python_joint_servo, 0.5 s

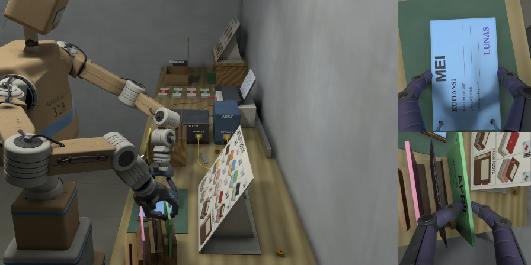R joints 77 65 -85 104 -52 1 123, 447 -301 171, 34 43 -84, 93 -2 37, 5, tips 0 -9 147, 0 12 147. L joints 61 6 -79 58 -63 -8 124, 399 11 23, -5 -43 -90, -99 12 0, 99, tips 0 59 146, 0 -57 147. Torso joints 551. Base. Camera 510 -1379 859, 2 93 -37, 100 -1 2
right.servo_j([1.343, 1.136, -1.481, 1.819, -0.904, 0.012, 2.142])
right.gripper.move(0.005)
right.move_thumb(0.000, -0.009, 0.147)
right.move_index(0.000, 0.012, 0.147)
left.servo_j([1.059, 0.111, -1.377, 1.016, -1.101, -0.142, 2.162])
left.gripper.move(0.099)
left.move_thumb(0.000, 0.059, 0.146)
left.move_index(0.000, -0.057, 0.147)
torso.move(0.551)
base.move(0.000, 0.000, 0.000)

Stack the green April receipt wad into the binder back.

right.servo_j([1.381, 1.098, -1.481, 1.763, -0.977, 0.064, 2.141])
right.gripper.move(0.000)
right.move_thumb(0.000, 0.021, 0.126)
right.move_index(0.000, -0.031, 0.115)
left.servo_j([1.058, 0.114, -1.376, 1.021, -1.101, -0.146, 2.165])
left.gripper.move(0.086)
left.move_thumb(0.000, 0.057, 0.147)
left.move_index(0.000, -0.055, 0.148)
